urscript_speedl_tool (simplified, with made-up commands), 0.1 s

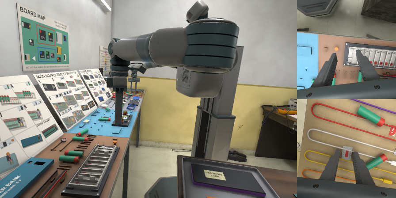R -146 331 1804, 0 100 0, -100 0 -10, 33. L -103 219 606, 0 100 0, 21 0 -98, 50. Base. Camera 352, 2 21 98, 100 -7 0

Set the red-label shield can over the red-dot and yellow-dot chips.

right: speedl(in_tool([0.000, 0.005, 0.019, 0.00, -0.03, -0.04]), a=5)
right: rq_move(189)
left: speedl(in_tool([0.000, 0.000, 0.000, 0.00, 0.00, 0.00]), a=5)
left: rq_move(155)
set_base([0.000, 0.000, 0.00])
